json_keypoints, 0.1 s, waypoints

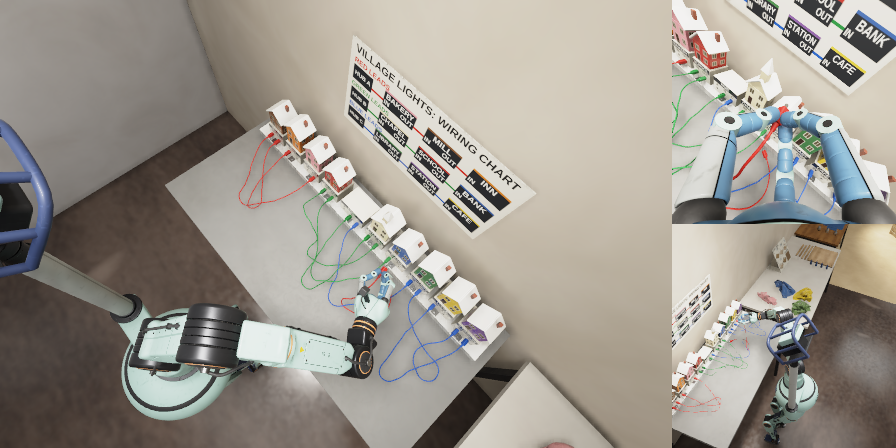R 530 -249 325, 87 40 -29, 39 -92 -8, 4, tips 0 -14 145, 3 2 142, -9 7 145. Base. Camera 262 -276 1247, 27 23 -93, 74 -67 5
{"arm": {"points": [425.3, -296.5, 360.0, 525.1, -238.2, 325.5, 534.3, -259.8, 323.8], "thumb": [0.0, -14.2, 145.0], "index": [3.0, 1.9, 141.7], "middle": [-9.0, 7.3, 144.6]}, "base": [0.0, 0.0, 0.000]}

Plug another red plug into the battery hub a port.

{"arm": {"points": [414.2, -297.2, 415.8, 515.3, -240.8, 382.5, 523.0, -259.2, 380.9], "thumb": [0.0, -1.8, 138.2], "index": [-4.3, -1.5, 137.2], "middle": [5.2, -6.4, 133.6]}, "base": [0.0, -0.4, 0.000]}
